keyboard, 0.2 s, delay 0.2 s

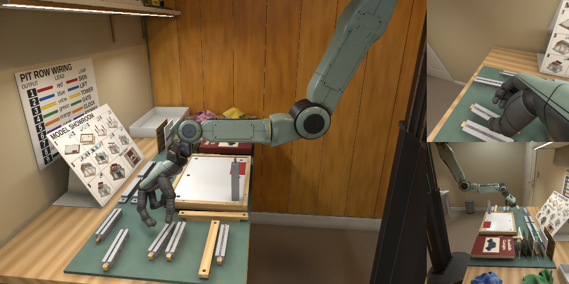R -166 503 729, 14 84 -52, -96 25 14, 32, tips 19 30 149, 31 81 150, 8 82 150, -14 48 80. Base. Camera 581, -1 36 93, 100 3 0

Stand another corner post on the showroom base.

> d4 r2 w7 i3 e2 j6 x10 thumb 0 -1 1 middle 0 -1 0
